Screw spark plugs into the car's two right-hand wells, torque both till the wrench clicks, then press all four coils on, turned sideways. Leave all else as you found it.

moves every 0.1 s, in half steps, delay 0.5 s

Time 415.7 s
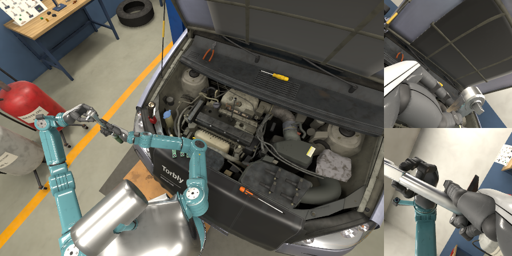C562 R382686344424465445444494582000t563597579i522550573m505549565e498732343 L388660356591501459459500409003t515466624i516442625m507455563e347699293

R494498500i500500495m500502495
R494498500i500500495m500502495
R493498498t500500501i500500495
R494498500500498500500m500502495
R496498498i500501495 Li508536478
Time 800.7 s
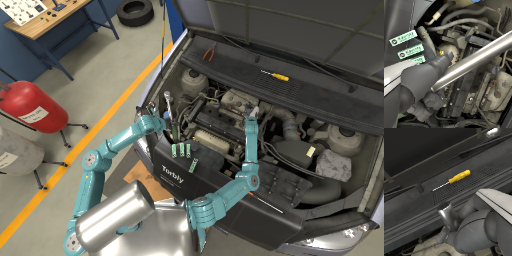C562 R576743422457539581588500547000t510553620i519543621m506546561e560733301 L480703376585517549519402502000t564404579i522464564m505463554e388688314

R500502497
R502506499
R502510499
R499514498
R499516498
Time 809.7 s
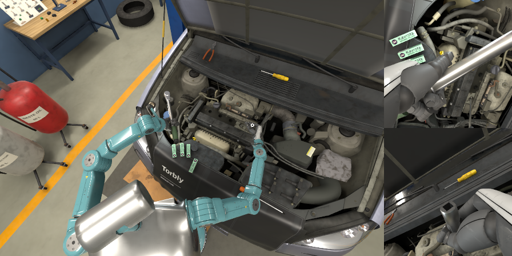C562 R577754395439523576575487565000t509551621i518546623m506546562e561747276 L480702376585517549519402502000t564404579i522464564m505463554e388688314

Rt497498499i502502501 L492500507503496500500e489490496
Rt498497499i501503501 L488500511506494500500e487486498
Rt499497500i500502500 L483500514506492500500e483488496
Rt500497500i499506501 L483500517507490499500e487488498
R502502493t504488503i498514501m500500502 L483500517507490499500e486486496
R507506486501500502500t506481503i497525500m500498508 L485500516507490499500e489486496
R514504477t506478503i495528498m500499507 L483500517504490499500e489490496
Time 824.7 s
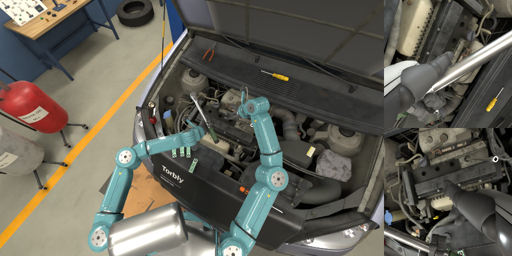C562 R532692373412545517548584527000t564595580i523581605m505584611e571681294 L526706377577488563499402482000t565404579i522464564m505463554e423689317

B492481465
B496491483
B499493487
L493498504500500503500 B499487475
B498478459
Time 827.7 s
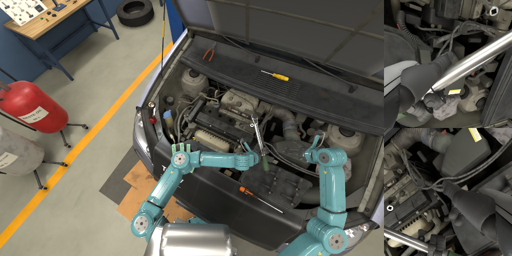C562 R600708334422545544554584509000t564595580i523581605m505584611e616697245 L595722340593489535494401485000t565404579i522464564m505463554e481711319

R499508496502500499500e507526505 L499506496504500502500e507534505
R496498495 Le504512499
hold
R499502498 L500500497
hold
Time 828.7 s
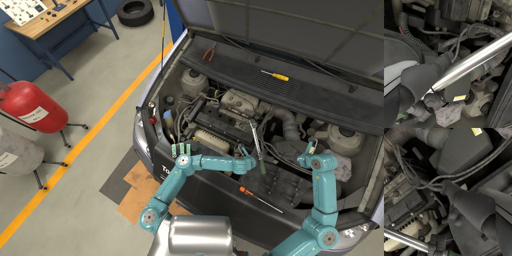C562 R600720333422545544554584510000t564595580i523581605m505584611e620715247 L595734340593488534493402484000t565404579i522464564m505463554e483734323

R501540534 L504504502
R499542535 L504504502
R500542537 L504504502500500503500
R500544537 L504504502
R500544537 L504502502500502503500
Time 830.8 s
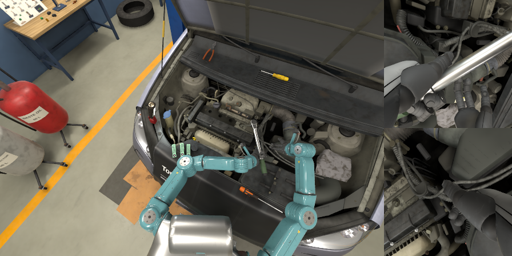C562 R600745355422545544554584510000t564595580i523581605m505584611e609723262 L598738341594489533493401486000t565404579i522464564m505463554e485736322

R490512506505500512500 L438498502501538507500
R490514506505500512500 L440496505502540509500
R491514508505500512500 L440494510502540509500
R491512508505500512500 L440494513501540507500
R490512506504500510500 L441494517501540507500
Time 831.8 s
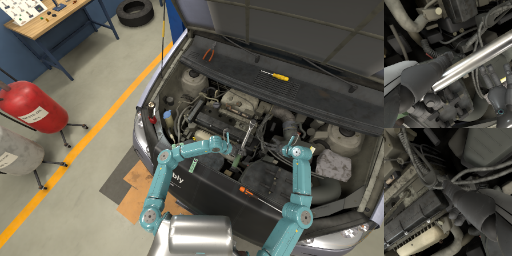C562 R595751359415527546538591516000t564595580i523581605m505584611e609730263 L571738340597497476495401491000t565404579i522464564m505463554e458738331

L488494505503510503500
hold
hold
L502498499504500499500
hold
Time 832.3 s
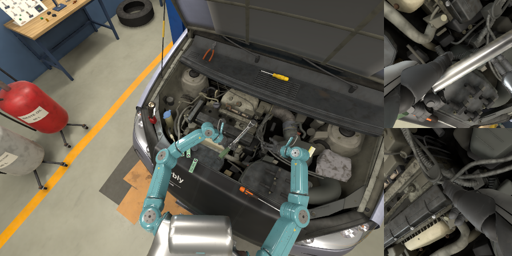C562 R593753361413519546531593519000t564595580i523581605m505584611e608733263 L558738344587501450497400493000t565404579i522464564m505463554e456736332

hold
hold
R494500500506500495500
R489502502512500487500
R481506503520498480500
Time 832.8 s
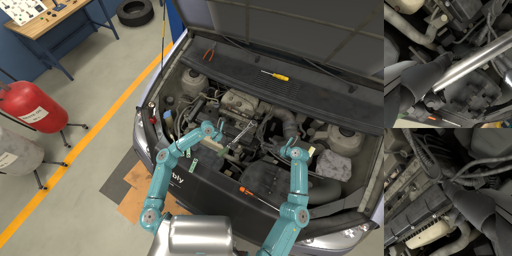C562 R593753361413518546530593520000t564595580i523581605m505584611e607733264 L557737345585501447496400493000t565404579i522464564m505463554e457735332

R473510505526496472500
R468510506532496467500 L499496498504500499500
R466510506535496464500
R464510505535494464500
R464512505533494465500 L500498500
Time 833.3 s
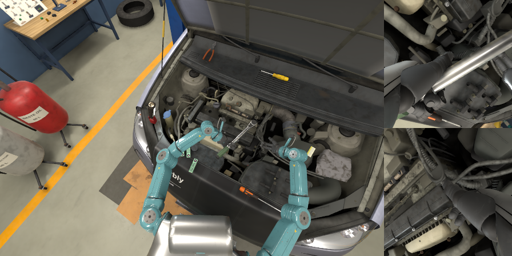C562 R591754361414521547536590525000t564595580i523581605m505584611e609735262 L557737345585501447496400493000t565404579i522464564m505463554e456736332

R467512505532496467500
R470508505530496468500
R476506503524496476500
R483504502515498484500
R491502502508500493500
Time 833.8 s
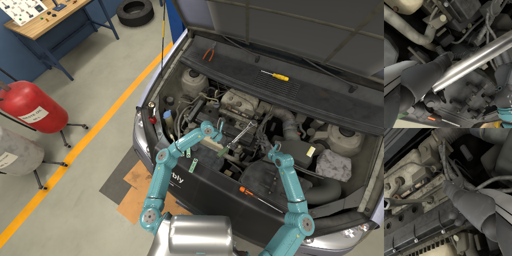C562 R583757363420533551558564551000t564595580i523581605m505584611e614741255 L557737345585500447496400492000t565404579i522464564m505463554e456736332

R497500500503500497500
hold
hold
R500500500
hold
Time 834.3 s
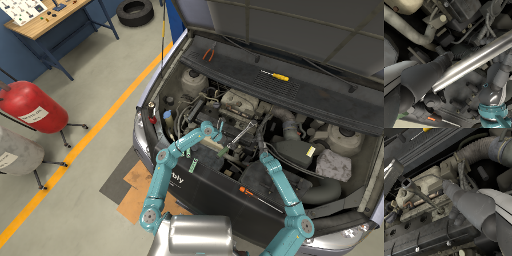C562 R577760364427538556568537563000t564595580i523581605m505584611e615745252 L557737345585500447496400492000t565404579i522464564m505463554e456736332

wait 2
L499498498
L500500497
L500502497
L499504496
hold
L500502497
L500500497
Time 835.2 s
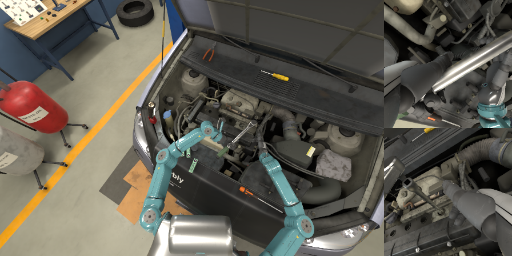C562 R577760364427538556568537563000t564595580i523581605m505584611e615745252 L557738345585500447496400492000t565404579i522464564m505463554e456736332

hold
hold
hold
hold
hold
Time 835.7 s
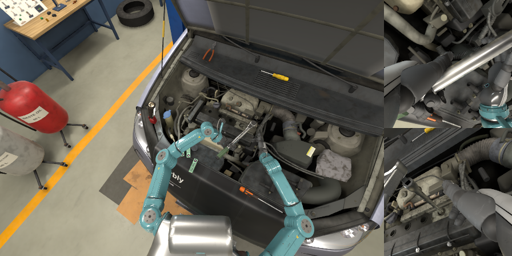C562 R577760364427538556568537563000t564595580i523581605m505584611e615745252 L557739344585500447496400492000t565404579i522464564m505463554e456737332

hold
L500498500
L500500500
L500502500
L499502498
L499502498
L500502500
L500500500
hold
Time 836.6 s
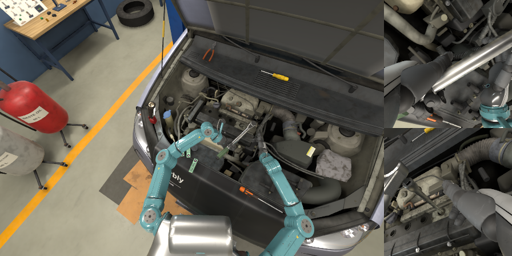C562 R577760364427538556568537563000t564595580i523581605m505584611e615745252 L557739344585500447496400492000t565404579i522464564m505463554e456737332

hold
hold
L500498500501500502500
hold
hold
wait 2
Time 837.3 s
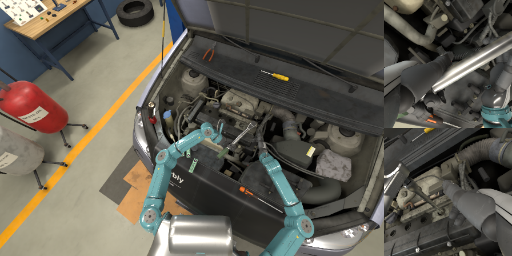C562 R577760364427538556568537563000t564595580i523581605m505584611e615745252 L557740344585500447495400492000t565404579i522464564m505463554e455738332

hold
hold
L502496499
hold
hold
L500498500
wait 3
L502498499
L504498499501498502500
L504498499
L503498497503498503500
L503498497
L504496499501498502500
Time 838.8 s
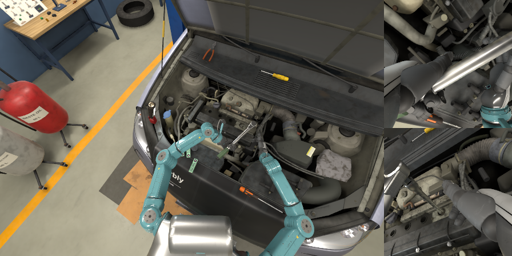C562 R577760364427538556568537563000t564595580i523581605m505584611e615745252 L557740344585500447495400492000t565404579i522464564m505463554e456738331

L506498498
L505498496501498502500
L503498497
L504498499503498500500
L503498500503498500500
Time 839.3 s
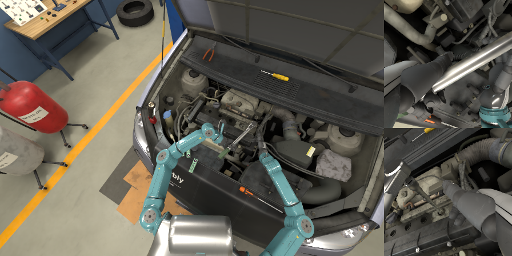C562 R577760364427538556568537563000t564595580i523581605m505584611e615745252 L559740344586501448496400492000t565404579i522464564m505463554e456738331

hold
hold
hold
hold
hold
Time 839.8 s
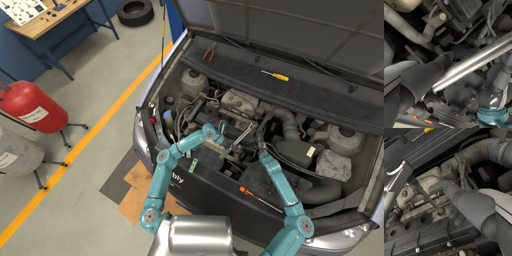C562 R577760364427538556568537563000t564595580i523581605m505584611e615745252 L560740343586500450496400492000t565404579i522464564m505463554e457738331

hold
hold
L498498501
hold
hold
L498496501
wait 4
L500498500
hold
hold
L498496504503498503500
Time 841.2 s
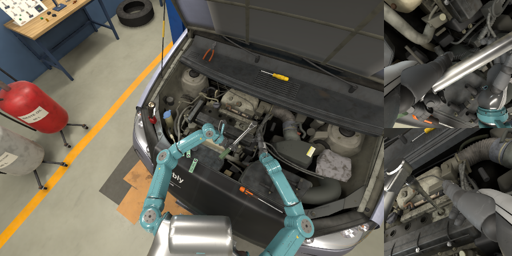C562 R577760364427538556568537563000t564595580i523581605m505584611e615745252 L560740344587500450496400492000t565404579i522464564m505463554e456738331

L499496508
L499496511504498502500
L499496511506500500500
L499494514
L498494515504500502500
L498494515507500502500
L497494518
L497494518507498502500
L497496518
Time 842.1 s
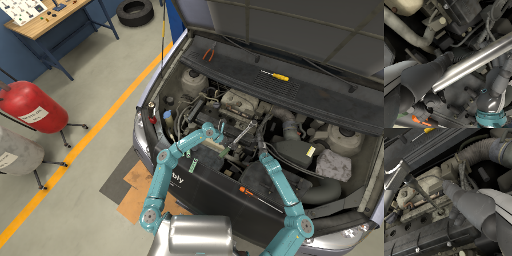C562 R577760364427538556568537563000t564595580i523581605m505584611e615745252 L559740346587501450496400491000t565404579i522464564m505463554e457737331

L497496518507500502500
L497496518
L497496518
L497496518506498500500
L497496518507498502500
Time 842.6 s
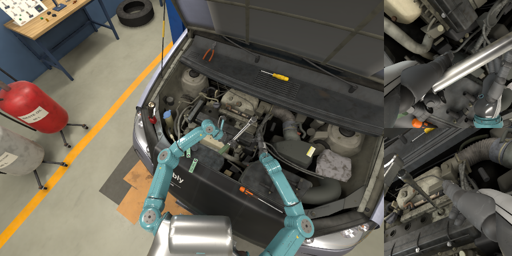C562 R577760364427538556568537563000t564595580i523581605m505584611e615745252 L559739350587503450497401488000t565404579i522464564m505463554e459735331

L499496517
L499496514505500503500
L499498514
L498498513506498500500
L498498510
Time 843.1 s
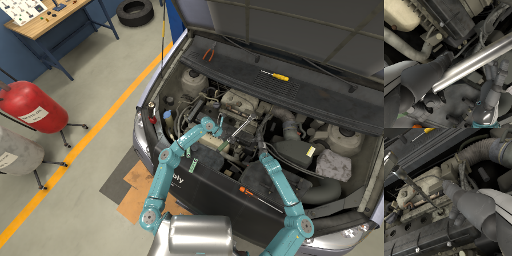C562 R577760364427538556568537563000t564595580i523581605m505584611e615745252 L558739355587505450497401485000t565404579i522464564m505463554e461733331

hold
L500496503504500502500
hold
L500496500
hold
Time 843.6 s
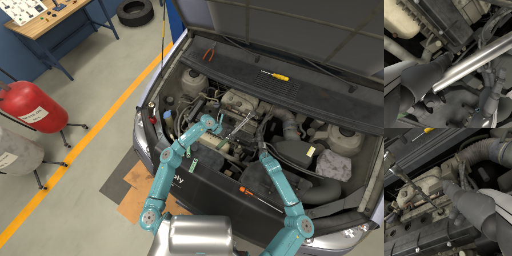C562 R577760364427538556568537563000t564595580i523581605m505584611e615745252 L558739359587507451498402482000t565404579i522464564m505463554e463731331

hold
L500500500
L498502501
L498504501
L498504501
L500504500
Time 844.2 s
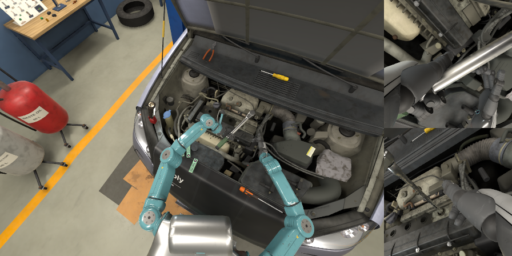C562 R577760364427538556568537563000t564595580i523581605m505584611e615745252 L558739360587507451498402482000t565404579i522464564m505463554e463730331

L501502502
hold
L498498501
hold
L499498498501500502500
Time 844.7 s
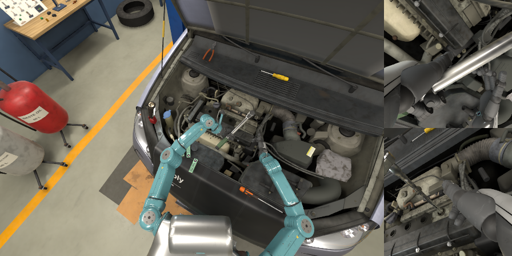C562 R577760364427538556568537563000t564595580i523581605m505584611e615745252 L558741360587507451498402481000t565404579i522464564m505463554e463731331

hold
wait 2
R506496492497500503500
R515490484492500507500
R529484472485500513500 L500498500501500502500
R538480464479500516500
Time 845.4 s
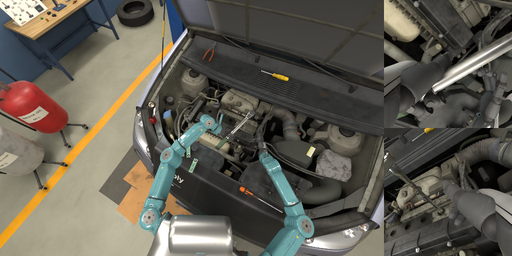C562 R577760364427538556568537563000t564595580i523581605m505584611e615745252 L558741361587507451498402481000t565404579i522464564m505463554e463731331

R545476458475500517500 L506498498500496500500
R547474454473500518500 L512496495500492500500
R549474452475500520500 L521498490500486497500
R549474452475502520500 L529498488502480496500
R547476454475500520500 L533500487500476494500
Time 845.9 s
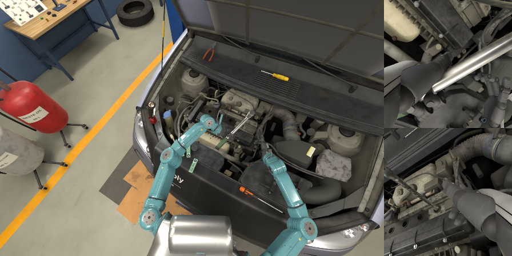C562 R581758360424538554565546560000t564595580i523581605m505584611e617744250 L558741361587507451498402481000t565404579i522464564m505463554e463731331

R544474456473500521500 L536498487499474496500
R534476463469500522500 L538498488499474496500
R519474470466500525500 L539496490500474494500
R504476478463502527500 L539496493500472494500
R495478486463502527500 L540496494499472496500
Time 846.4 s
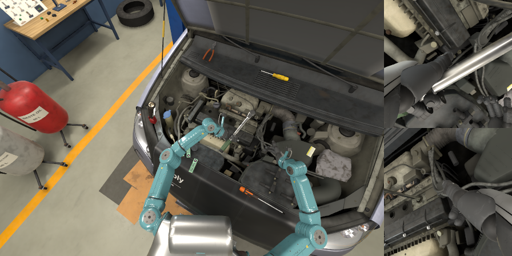C562 R593751348419536546556569546000t564595580i523581605m505584611e622737244 L563741359592504461497402482000t565404580i522464564m505463554e462734331

R494482490470500521500 L541494496499474496500
R495488494481500514500 L540494497499474496500
R497494497491500508500 L540494500499474496500
R499498498497500503500 L541494501499474496500
L542494506500474497500
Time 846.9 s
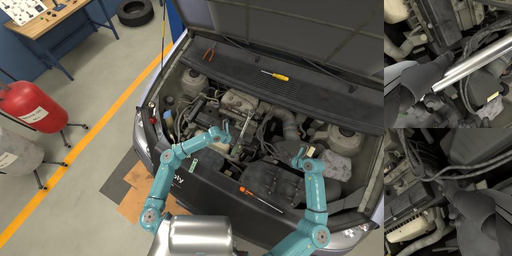C562 R599744339412529537538590521000t564595580i523581605m505584611e622731246 L574741357599498484496402482000t565404580i522464564m505463554e462736331

R500500500 L541494507500472497500
L539492508499472496500
L540492510499474496500
L540492513499474498500
L540492513499474498500e553472472
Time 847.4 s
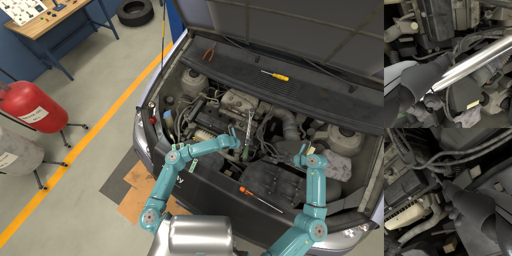C562 R598742338409524534529595509000t564595580i523581605m505584611e619728251 L585740358600493507494402483000t565404580i522464564m505463554e469735329

L539492514499474498500e552466468
L534492515499476498500e552466465
L526494512499482498500e540472470
L515494508500486500500e528480478
Le514488488
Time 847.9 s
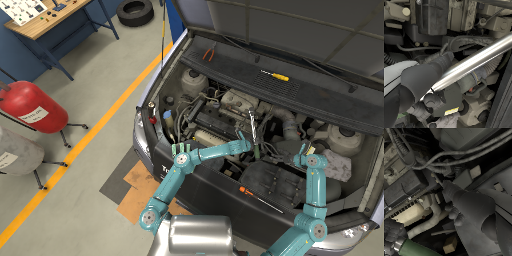C562 R598742338409525534529595509000t564595580i523581605m505584611e619728251 L596738362595489530494402483000t565404580i522464564m505463554e481732324

hold
hold
hold
R490502504
R478506508
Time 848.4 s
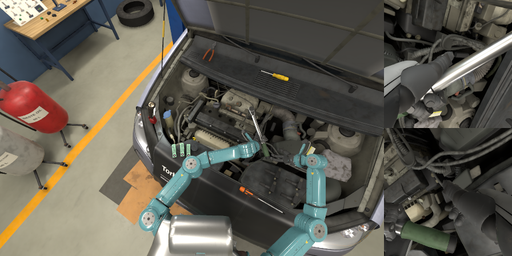C562 R598742338409525534529595509000t564595580i523581605m505584611e619728251 L603737366588486546494402483000t565404580i522464564m505463554e493725317

R461510516
R449512521
R442514524
R443514523
R456512517
R471508509
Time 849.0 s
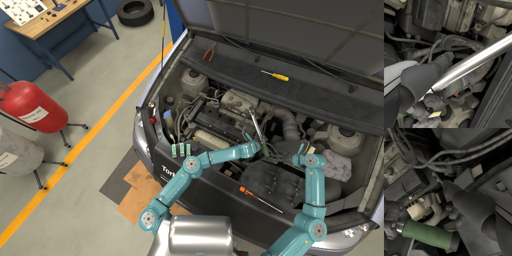C562 R596743339409525534529595509000t564595580i523581605m505584611e618728251 L603737366588487546494402483000t565404580i522464564m505463554e493725317

R486502505
L502498499498500501500
R496498501
hold
hold
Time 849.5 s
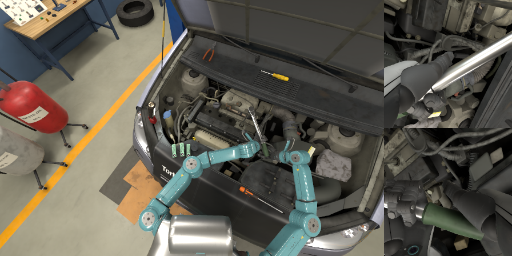C562 R583746345409525534529595509000t564595580i523581605m505584611e615731256 L603737366588487546494402483000t565404580i522464564m505463554e493725317

Ri499487493m500486492
hold
Ri500488492m500487491
Ri500490491m500489490
Ri500491491m500490490
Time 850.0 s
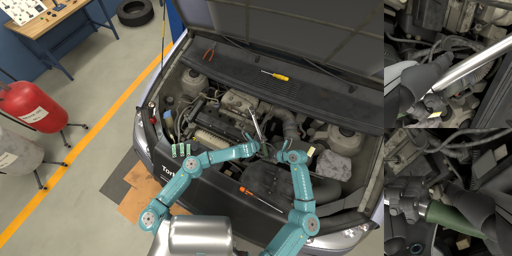C562 R581747345409525534529595509000t564595580i523581605m505584611e614731256 L602737366588487545494402483000t565404580i522464564m505463554e493725317

Ri500492490m500491489
Ri500494490m500493489
Ri500494490m500493489
Ri500500501m500493488
Rm500493488
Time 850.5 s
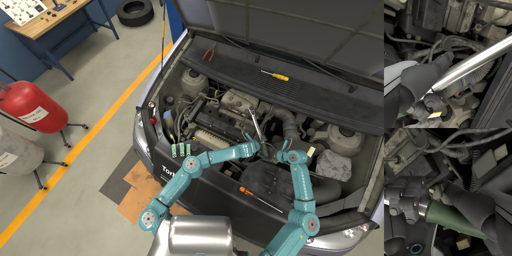C562 R581747345409525534529595509000t564595580i522563593m505564598e614731256 L602737366588487545494402483000t565404580i522464564m505463554e493725317

Ri500501501m500495490
Rt499501500i500499498m500500499
Ri500498497m500500498 L500500500
Rt500500501i500498496m500500497
Ri500497495m500499495
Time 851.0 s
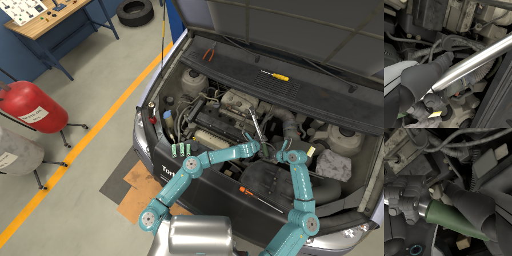C562 R581747345409524534529595509000t564595580i522555584m505552579e614731256 L602737366588487545494402484000t565404580i522464563m505463554e493725317

Ri500497494m500499495
Rt500500499
Ri500498496
Rm500499496
Ri500498495m500500496
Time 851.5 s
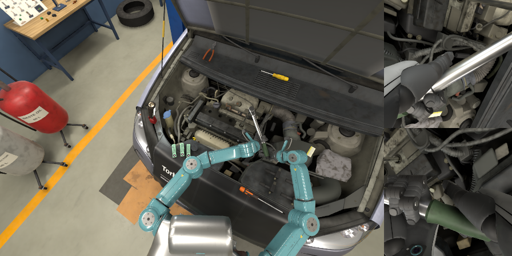C562 R581747345409524534528595509000t565596580i522554582m505550576e614731256 L603737366588488546495401484000t565404580i522464563m505463554e493725316

Rm500500495
Ri500498496m500500496
Ri500498495
Ri500498496 L498502501
hold
Ri500498495m500500496
Rm500500495
Ri500498494
Rm500499494
hold
Ri500498494
Rm500500494
Ri500498494
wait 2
R490496498496508498500m500500494 L489504499499506498500
R476496497493514498500 L480506496494512500500e464502526
R462496499494518500500i500498494 L471508494496516501500e451496532
R457496500496520501500 L468508494498520501500e447500533
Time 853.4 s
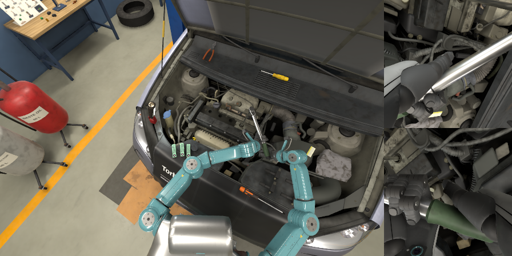C562 R581747345409524533528595509000t565596579i522552580m505547574e614731256 L603737366588488546495401484000t565404580i522464564m505463554e494724316

R456494501498522501500 L465508493500522503500e444506530
R457496503498522501500i500498494m501500494 L468508494500522503500e450510525
R472496501497518500500 L479508497e468510515
Le484510506
Rm500500493
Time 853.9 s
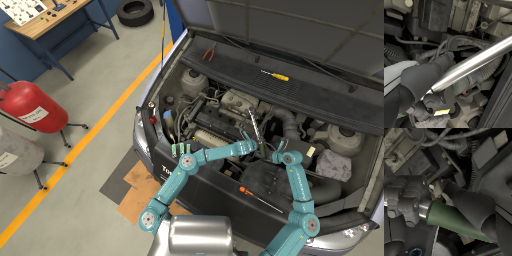C562 R575747345412524540528596504000t565595579i522551580m505547574e615732255 L599737364592491538495401488000t565404580i522465563m505463554e488723320

hold
hold
R480494504499516498500 L484508500500512500500
R460494509498524501500 L469508498498524501500
R445494513497530503500 L456508499498530501500
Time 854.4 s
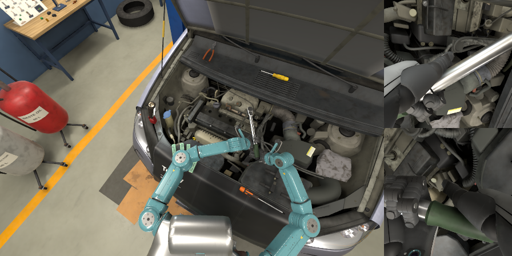C562 R568747346415523548526597500000t565595579i522551580m505546574e615733255 L594737362596493528496401489000t565404580i522465563m505463554e480724325

R441494514497534503500 L452508500497532503500
R441492517497534503500 L452508500498532504500
R445492516497532503500 L453508501500530503500
R462492512498524501500 L467508502498522501500
R484494506499516498500
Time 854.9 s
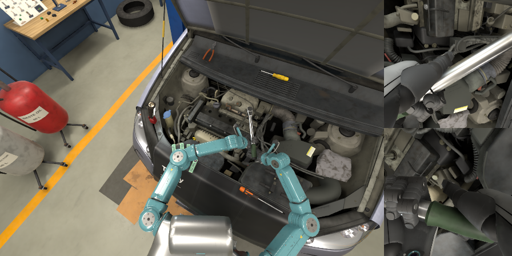C562 R563746347419522554524597498000t565595579i522551580m505546573e615733255 L590737361598495519497400491000t565404579i522465563m505463554e476724327

hold
hold
hold
R474494512497520500500 L474510504500516500500
R447494525497534500500 L454510508500528503500
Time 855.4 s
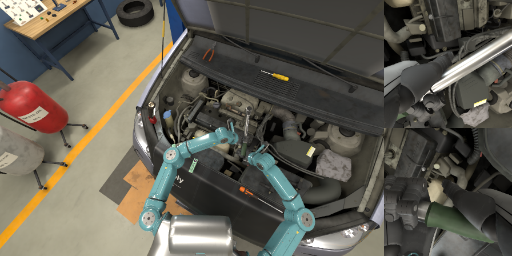C562 R552746351430520568520598492000t565595579i522550580m504546573e611733260 L581737360600499499499400493000t565404579i522465563m504463555e468727330

R432490535498540501500 L441508514498536504500
R438490536498538501500i500498493 L445508513497534503500
R479494513500518497500 L483508507502510496500
R521498487501496492500 L523510499505482490500
R550500469502482490500 L547510493502468490500
R562500464501476492500 L553510494501468492500
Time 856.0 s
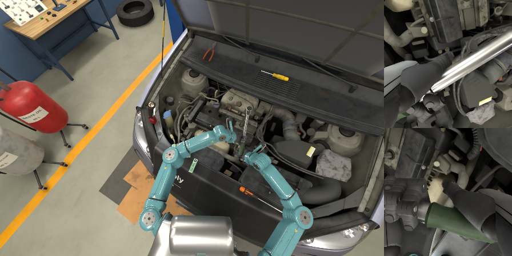C562 R548745354435519574518598490000t565595579i522550580m504546573e608732263 L577737360600501491500400492000t565404579i522465563m504463555e466727330

R572500467499474490500 L556510497501468492500
R576496471499470490500 L557510501501466492500
R577494475501468492500 L556508507501466492500
R578496480499468493500 L556510509501466492500
R580498486498468491500 L554510514502464490500
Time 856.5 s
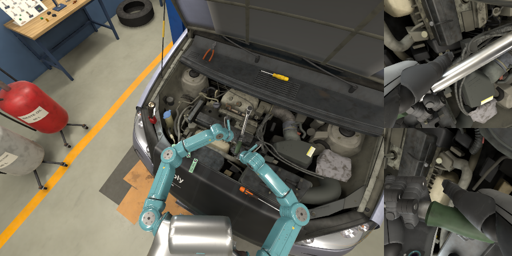C562 R546745355437519575519598492000t565595579i522550579m505546573e608731263 L577737361600499493498400491000t565404579i522465563m505463554e465728331

R581496493499468490500 L553508518502464490500
R582496497501468492500 L554508522502464490500
R577494499501472492500 L548508522502466493500
R548494500501482492500 L529508515503478495500
R513494499500496494500 L504508507502492496500
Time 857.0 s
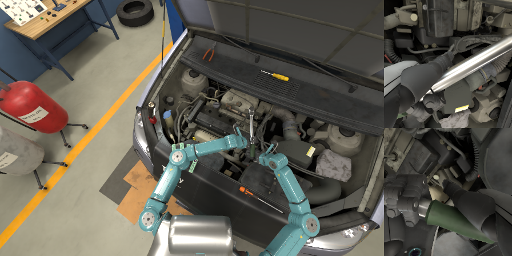C562 R565746347418522553525597499000t565596579i522550579m505546573e615733255 L592737361597494523497401489000t565404580i522465563m505463554e478724326

R474494501496516498500 L473512497497514500500
R448494498494528502500 L454514487495532504500
R438494499494532502500 L447514485495536504500
R439494503496534501500 L453514488498534501500
R439494506498534501500 L454514493500532503500
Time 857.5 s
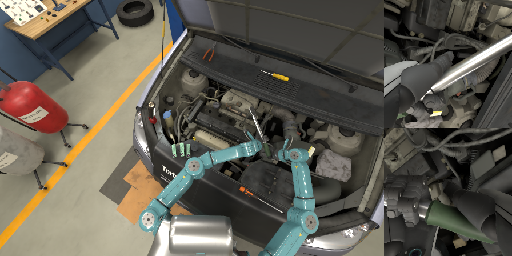C562 R583747345408525530528596507000t565596579i522550579m505546573e613729259 L605736366587490548496401487000t565404580i522465563m505463554e497722314

R434494510498536501500m501501493 L448514495500532503500e440518529
R434494513496538501500 L446514496500532503500e443520526
R434494515496538501500e494486511 L446514499500532503500e448524519
R434492518498538501500 L445514501497534503500e454526517
R434492518498538501500m501501493 L443512502497534503500e458524513
